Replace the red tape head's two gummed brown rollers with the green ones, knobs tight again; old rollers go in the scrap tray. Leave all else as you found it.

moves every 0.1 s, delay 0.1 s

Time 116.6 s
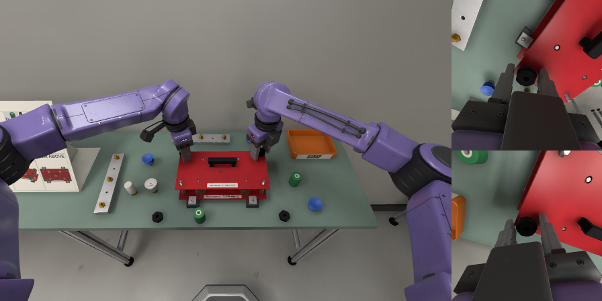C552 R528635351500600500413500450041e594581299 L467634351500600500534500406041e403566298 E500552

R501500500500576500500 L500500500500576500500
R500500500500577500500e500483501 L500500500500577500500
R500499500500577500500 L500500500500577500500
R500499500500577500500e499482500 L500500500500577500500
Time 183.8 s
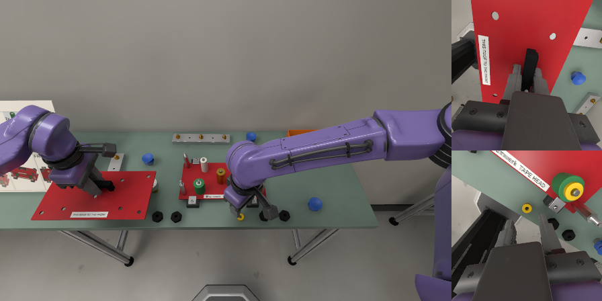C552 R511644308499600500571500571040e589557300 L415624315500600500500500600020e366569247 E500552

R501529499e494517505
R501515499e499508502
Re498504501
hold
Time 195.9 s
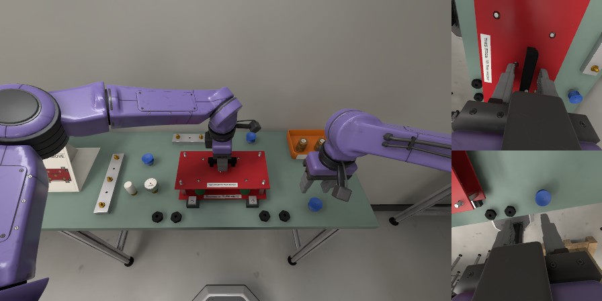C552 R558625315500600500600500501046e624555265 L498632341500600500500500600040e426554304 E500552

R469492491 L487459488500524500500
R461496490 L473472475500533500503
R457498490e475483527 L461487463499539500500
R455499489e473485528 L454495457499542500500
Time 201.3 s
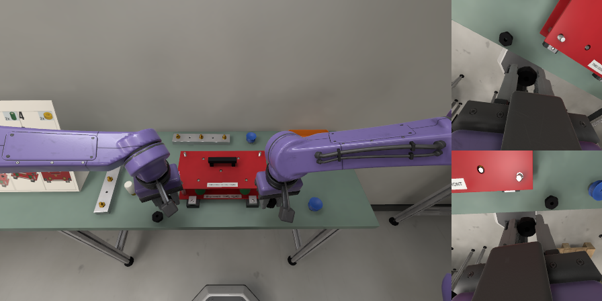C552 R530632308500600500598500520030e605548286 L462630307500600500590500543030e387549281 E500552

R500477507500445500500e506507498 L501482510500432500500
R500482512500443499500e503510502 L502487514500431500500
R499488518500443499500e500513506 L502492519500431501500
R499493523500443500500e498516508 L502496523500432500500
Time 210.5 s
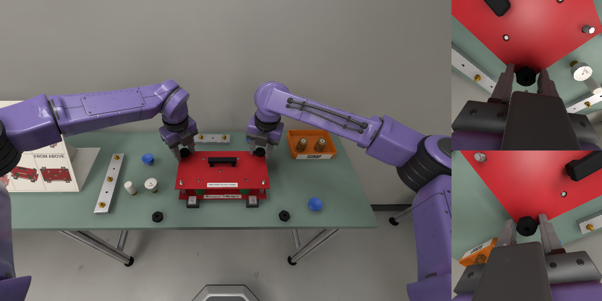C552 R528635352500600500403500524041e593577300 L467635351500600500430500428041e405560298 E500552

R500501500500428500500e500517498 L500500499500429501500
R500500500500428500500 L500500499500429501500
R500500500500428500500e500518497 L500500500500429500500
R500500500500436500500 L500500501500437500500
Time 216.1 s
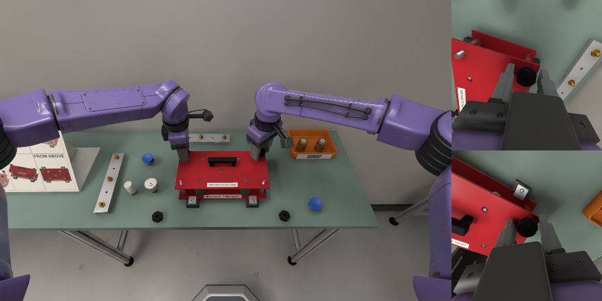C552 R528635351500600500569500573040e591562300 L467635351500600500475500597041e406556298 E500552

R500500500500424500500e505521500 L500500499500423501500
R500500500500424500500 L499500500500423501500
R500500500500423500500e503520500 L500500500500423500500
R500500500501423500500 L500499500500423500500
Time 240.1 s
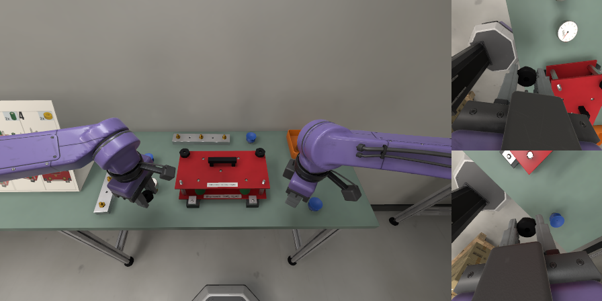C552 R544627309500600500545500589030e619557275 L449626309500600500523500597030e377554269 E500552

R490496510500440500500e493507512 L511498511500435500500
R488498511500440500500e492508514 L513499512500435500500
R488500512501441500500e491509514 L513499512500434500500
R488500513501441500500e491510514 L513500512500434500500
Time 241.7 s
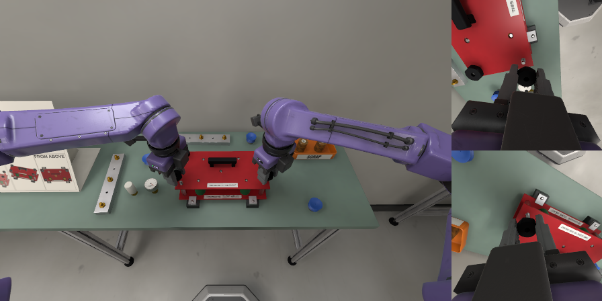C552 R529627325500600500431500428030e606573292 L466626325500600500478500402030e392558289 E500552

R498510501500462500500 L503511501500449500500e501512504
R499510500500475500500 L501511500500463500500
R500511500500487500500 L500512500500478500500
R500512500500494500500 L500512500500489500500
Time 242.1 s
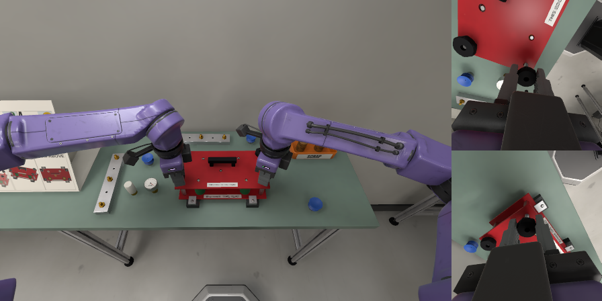C552 R528630325500600500459500409030e605577292 L467629325500600500524500403030e392561290 E500552

R500512500 L500513500
R500512500 L500513500
R500510500 L500511500
hold
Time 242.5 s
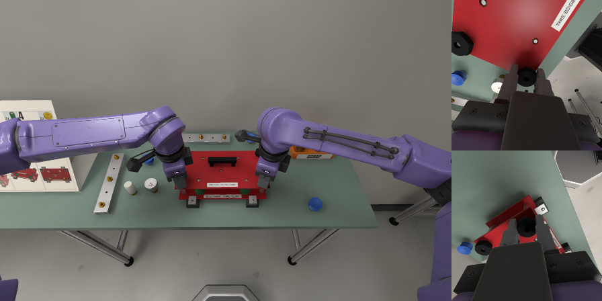C552 R528634325500600500462500408030e605579292 L467633325500600500530500405030e392563290 E500552

hold
hold
R501501501500524500500 L500501499500524500500
R501501501500549500500e501492500 L500501499500549500500
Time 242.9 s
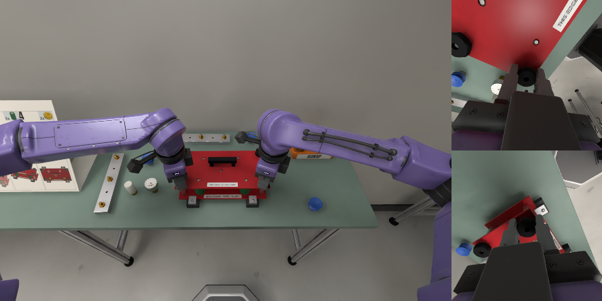C552 R528635325500600500461500408030e605580292 L467634325500600500529500404030e392564291 E500552

R501501501500568500500 L500501499500569500500
R501501501500574500500 L500501499500575500500
R501501501500576500500e500483501 L500501499500577500500
R501501501500576500500 L500501499500578500500
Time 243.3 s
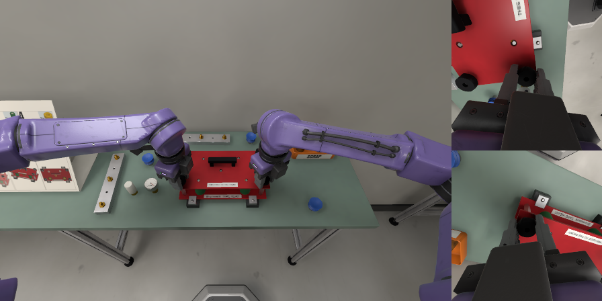C552 R528635325500600500409500458030e605576293 L467635325500600500456500410030e393562291 E500552

R501501501500576500500e499484500 L500501500500578500500
R501501501500576500500 L500501500500578500500
R501501501500576500500e498484500 L500501500500578500500
R501501501500576500500 L500501500500578500500
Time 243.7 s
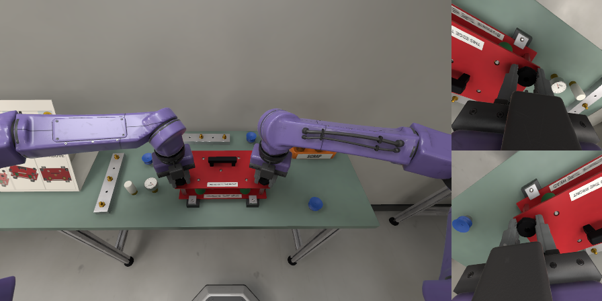C552 R528634325500600500409500542030e605570293 L467634325500600500403500477030e394558291 E500552

R501501501500577500500e497483500 L500501500500578500500
R501501501500577500500 L500501500500577500500
R501501501500577500500e496484500 L500501500499577500500
R501501500500576500500 L501501500500577500500
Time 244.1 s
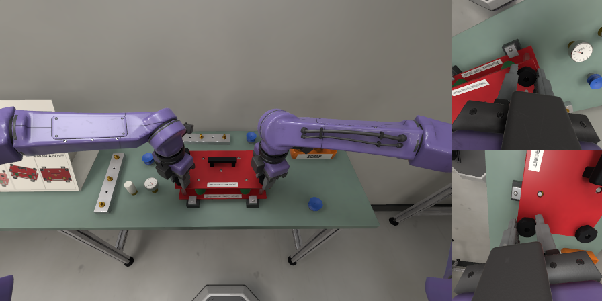C552 R528635325500600500474500597030e604564293 L467634325500600500422500562030e395555290 E500552

R501501500500576500500e496483499 L501501499500577500500
R501501500500576500500 L501501499500577500500
R501501500500576500500e494482499 L501501499500577500500
R501501500500576500500 L501501499500577500500
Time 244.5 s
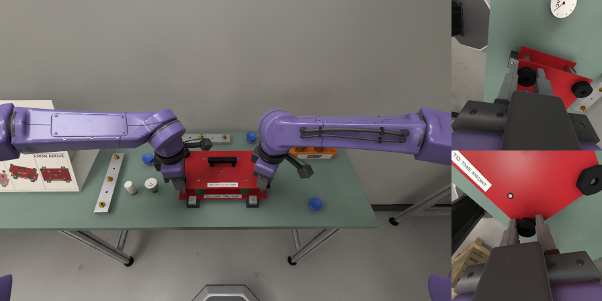C552 R528635325500600500558500581030e602558292 L467634325500600500499500600030e396552290 E500552

R501501500500575500500e492481499 L501501499500577500500
R501501500500575500500 L501501499500578500500
R501501500500575500500e490479498 L501501499500578500500
R501501500500575500500 L501501499500577500500
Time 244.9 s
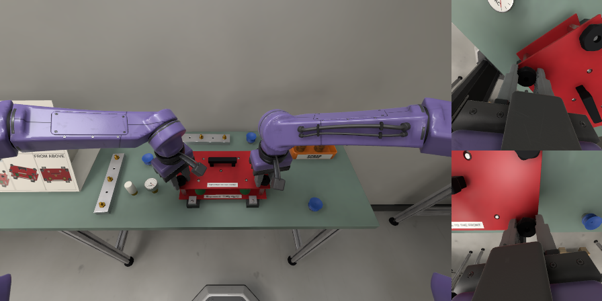C552 R528635325500600500600500508030e600551292 L467635325500600500578500563030e397550290 E500552

R501501500500575500500e488478497 L501501499500577500500
R501501500500572500500 L500501499500573500500
R501501500500552500500 L500501499500553500500
hold
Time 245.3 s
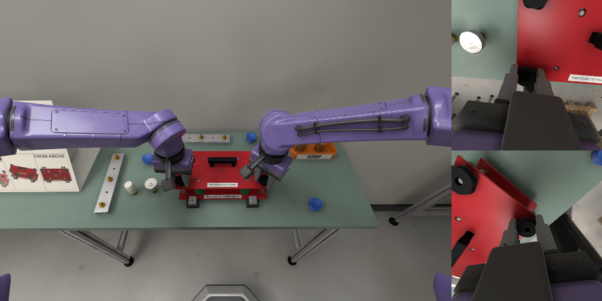C552 R528635325500600500572500430030e595543291 L467635325500600500598500482030e398549290 E500552

hold
hold
hold
R500501500500500500500
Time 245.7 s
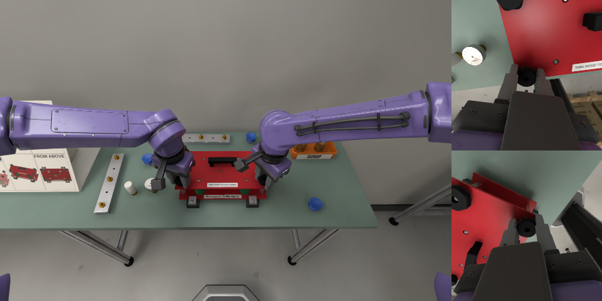C552 R528635325500600500560500420030e594540290 L467635325500600500594500466030e398548290 E500552

hold
hold
R500500500 L500500500500500500500
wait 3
R500500500500500500511 L500500500500500500511
hold
hold
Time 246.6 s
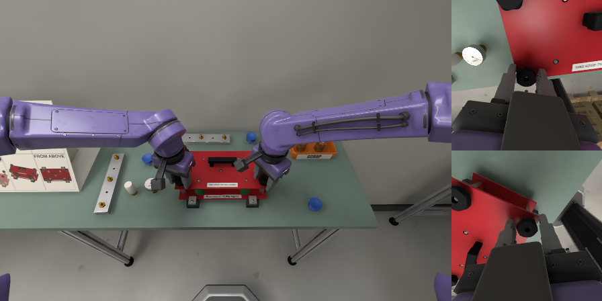C552 R528635325500600500560500420041e593540290 L467635325500600500594500466041e398548290 E500552

hold
R500500500500491500500 L500500500500491500500
R500500500500469500500e508511502 L500499499500469500500
R500500500500447500500 L500499499500448500500
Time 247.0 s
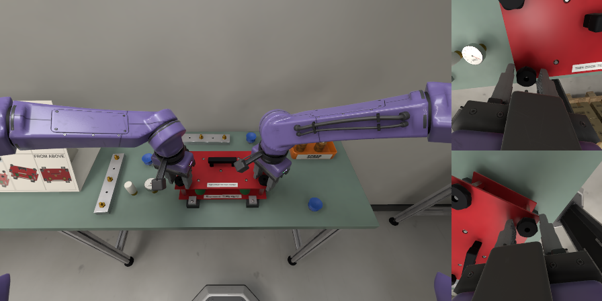C552 R528635325500600500564500423041e593541291 L467635325500600500596500471041e398548290 E500552

R500500500500434500500e513523504 L500499499500435500500
R501500500500429500500 L500500500500430500500
R501500500500428500500e512524503 L500500500500428500500
R500500500500428500500 L500500500500428500500
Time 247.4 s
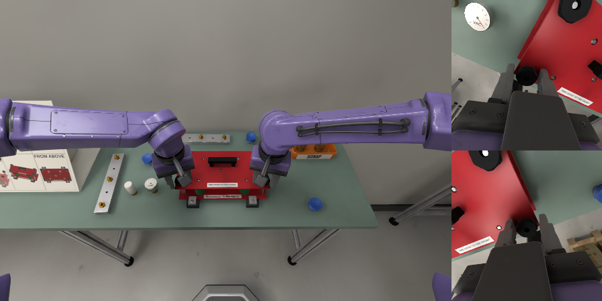C552 R528635325500600500599500487041e597547291 L467635325500600500591500542041e397549290 E500552

R500500500500428500500e510522502 L500500500500428500500
R500500500500427500500 L500500500500428500500
R500500500500427500500e509522501 L500500500500428500500
R500500500500427500500 L500500500500428500500
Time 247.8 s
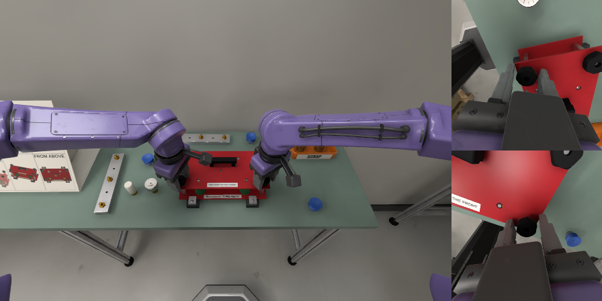C552 R528635325500600500576500565041e601554292 L467635325500600500529500596041e396551290 E500552

R500500500500428500500e507521501 L500500500500428500500
R500500500500428500500 L500500500500428500500
R500500500500428500500e505520501 L500500500500428500500
R500500500500427500500 L500500500500428500500
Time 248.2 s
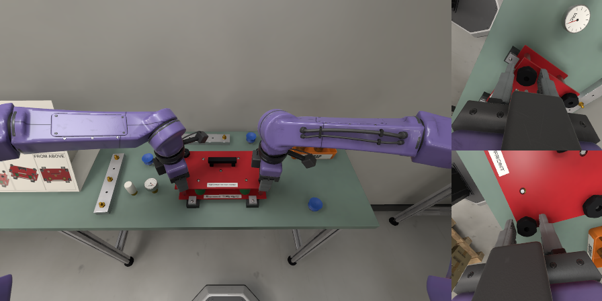C552 R528635325500600500502500600041e603561293 L467635325500600500449500586041e396552290 E500552

R500500500500427500500e505520500 L500500500500428500500
R500500500501427500500 L500500499500428500500
R500500500500428500500 L500500499500428501500
R500500500500428500500e504518499 L501500500500428501500
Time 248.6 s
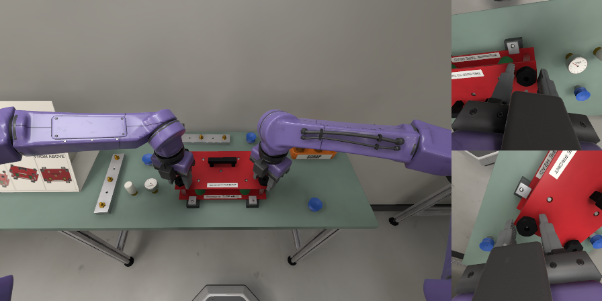C552 R528635325500600500427500568041e604567293 L467635325500600500402500520041e395555290 E500552

R500500500500428500500 L500500500500428500500
R500500500500427501500 L500501500500428500500
R500500500500427500500e502517499 L500500500500428500500e496512500
R500500500500427500500 L500500500500428500500
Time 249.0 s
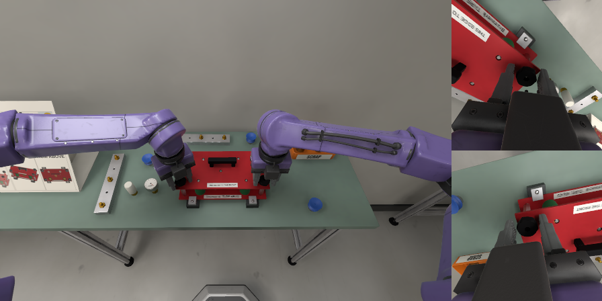C552 R528635325500600500400500491041e605572293 L467635325500600500420500440041e394557290 E500552

R500500500500428500500e500520499 L500500500500428500500
R500500500500428500500 L500500500500428500500
R500501500500428500500 L500500500500428500500
R500501500500436501500e501515498 L500500499500436500500
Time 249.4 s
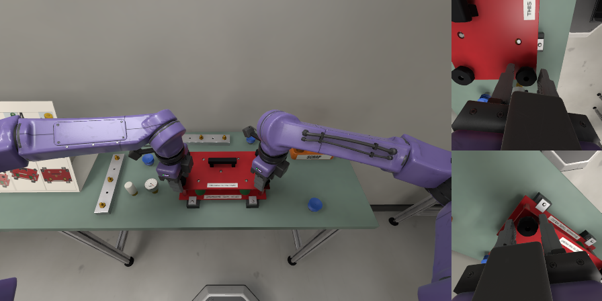C552 R528635325500600500441500420041e605579292 L467635325500600500490500400041e393561290 E500552

R500500499500457500500 L500500499500458500500
R500500499500479500460 L500500500500479500460
R500499500
L500500500
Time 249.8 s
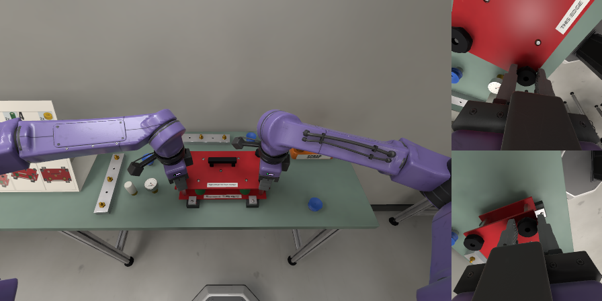C552 R528635325500600500484500401031e605582292 L467635325500600500537500407031e392563290 E500552

hold
R500500500500510500500 L500500499500510500500
R500500500500532500500 L500500499500532500500
R500500500500555500500e502490500 L500500499500555500500
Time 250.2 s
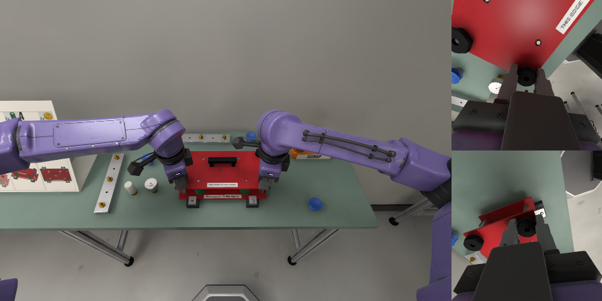C552 R528635325500600500479500402030e605581292 L467635325500600500532500405031e392563290 E500552

R500500501500570500500 L500500499500570500500
R500500501500575500500 L500500499500576500500
R501500501500576500500e500483501 L500500499500577500500
R501500501500577500500 L500500499500578500500
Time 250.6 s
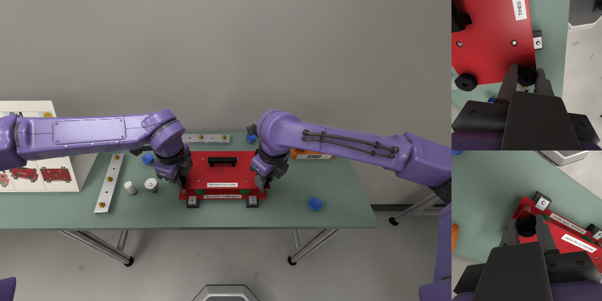C552 R528635325500600500417500445030e605577292 L467635325500600500457500410031e393560290 E500552

R501500501500577500500e499484500 L500500499500578500500
R501500501500577500500 L500500499500578500500
R501500501500577500500e499485500 L500500499500578500500
R501500501500577500500 L500500499500578500500
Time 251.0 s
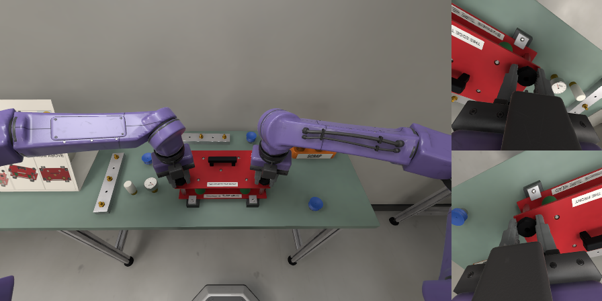C552 R528634325500600500405500530030e605570293 L467634325500600500403500477031e394556290 E500552

R501500501500578500500e498484500 L500500499500578500500
R501500501500577500500 L500500499500578500500
R501500501500577500500e495481500 L500500499500578500500
R501500501500577500500e495482500 L500500499500578500500
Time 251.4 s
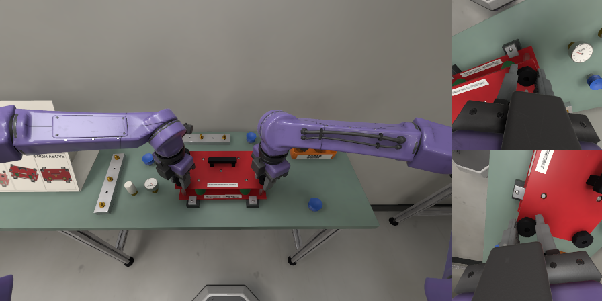C552 R528635325500600500464500593030e604565293 L467635325500600500421500561031e395554290 E500552

R501500500500577500500 L500500499500578500500
R501500500500577500500e495481499 L500500499500578500500
R501500500500577500500 L500500499500577500500
R501500500500578500500e492480499 L500500499500577500500
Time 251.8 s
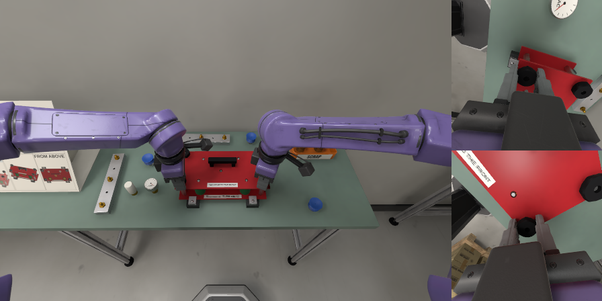C552 R528635325500600500550500587030e602559292 L467635325500600500499500600031e396552290 E500552

R501500500500578500500 L500500499500577500500
R501500500500577500500e491479498 L500500499500577500500
R501500500500577500500 L500500499500577500500
R501500500500577500500e488479498 L500500499500577500500
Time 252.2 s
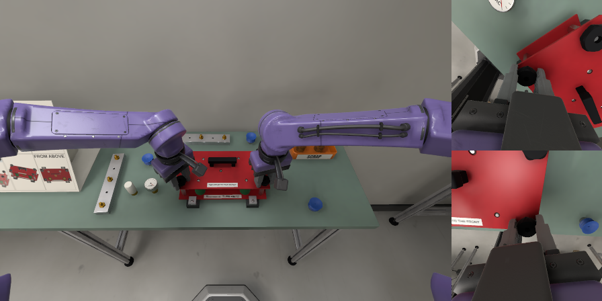C552 R528635325500600500599500515030e600551292 L467635325500600500577500564031e397549290 E500552

R501500500500577500500 L500500500500577500500
R501500500500568500500e489480497 L500500500500568500500
R500500500500545500500 L500500500500546500500
hold
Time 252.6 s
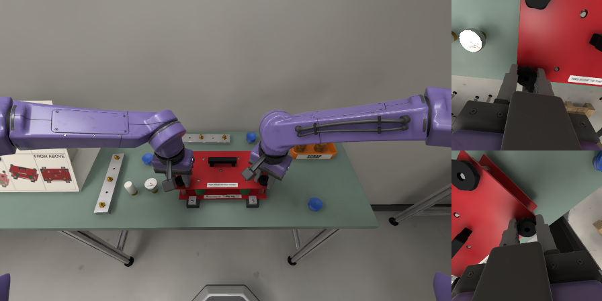C552 R528635325500600500577500437030e595544291 L467635325500600500599500485031e398548290 E500552

hold
R500500500
hold
R500500500500500500510 L500500499500500500510
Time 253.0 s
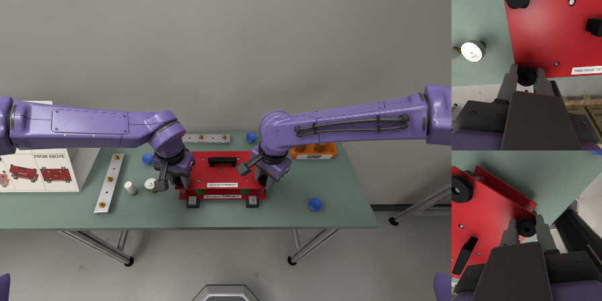C552 R528635325500600500570500428030e594542291 L467635325500600500596500474031e398548290 E500552

hold
hold
hold
R500500500500499500500 L500500500500498500500
R500500500500480500500 L500500500500480500500
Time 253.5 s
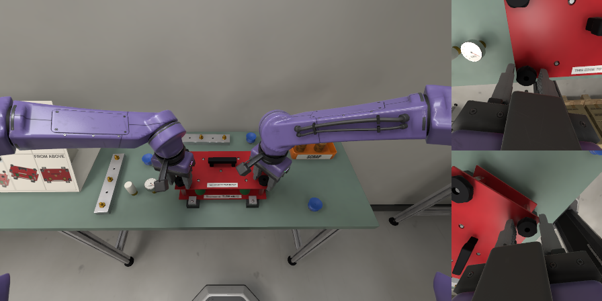C552 R528635325500600500570500428040e594542291 L467635325500600500596500474041e398548290 E500552

R500500500500456500500e510515502 L500500500500456500500
R500500500500436500500 L500500500500436500500
R501500500500427500500e514525503 L501500500500427500500
R501500500500424500500 L501500500500424500500
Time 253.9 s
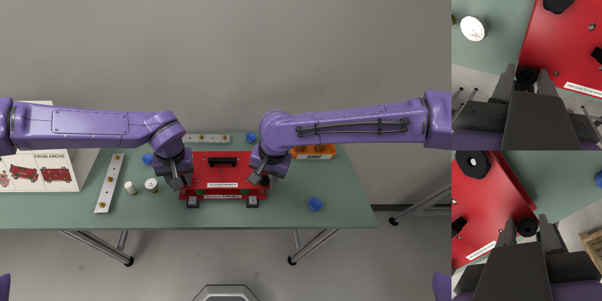C552 R528635325500600500596500470040e597546291 L467635325500600500597500523041e398548290 E500552

R500500500500423500500e512525502 L500500500500423500500
R500500500500423500500 L500500500500423500500
R500500500500423500500e508524502 L499500500500423500500
R500500500500423500500 L500500500500423500500
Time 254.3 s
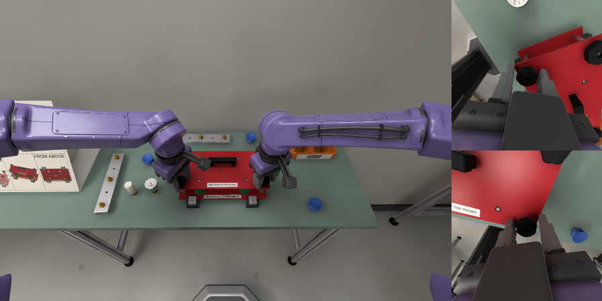C552 R528635325500600500576500565040e601555292 L467635325500600500533500594041e397550290 E500552

R500501500500423500500e507522501 L500500500500423500500e494510500
R500500500500424500500 L500500500500423500500
R500500500500424500500e505521501 L500500500501423500500
R500500500501423500500 L500500500500423500500
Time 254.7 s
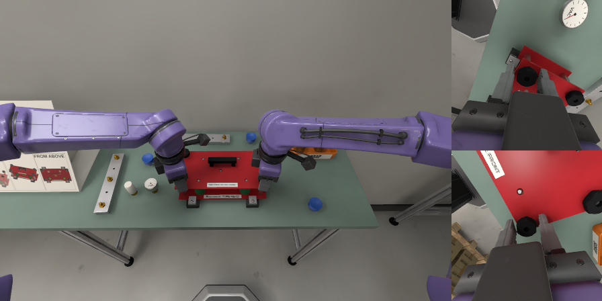C552 R528635325500600500509500600040e603560293 L467635325500600500457500590041e396552290 E500552

R500501500501423500500e504519500 L500500500500423500500
R500500499500423500500e504520500 L500500500500423500500
R500500499500423500500 L500500500500423501500
R500500500500423500500e502518500 L500499500500423501500
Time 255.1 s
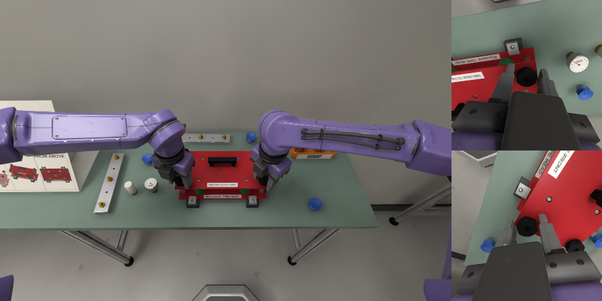C552 R528635325500600500428500569040e604567293 L467635325500600500403500523041e395555290 E500552

R501501500500423500500 L500500500500423500500
R500500500500423500500e502518500 L500500500500423500500
R500500500500423500500 L500500500500423500500
R500500500501423500500e501519499 L500500499500423500500e498505500
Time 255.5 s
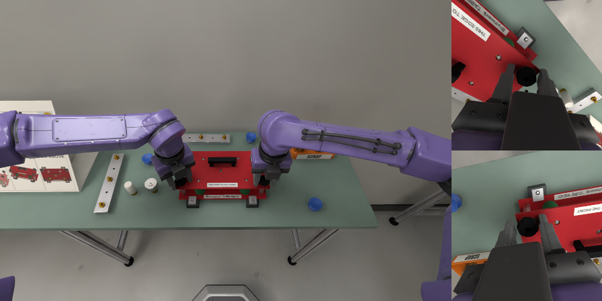C552 R528635325500600500401500487040e605572293 L467635325500600500421500438041e394557290 E500552

R500500500501423500500 L500500500500423500500e498510501
R500500500500423500500 L500500499500423501500
R500500500500425500500e501517498 L500500500500425500500
R500500500500443500500 L500500500500443500500
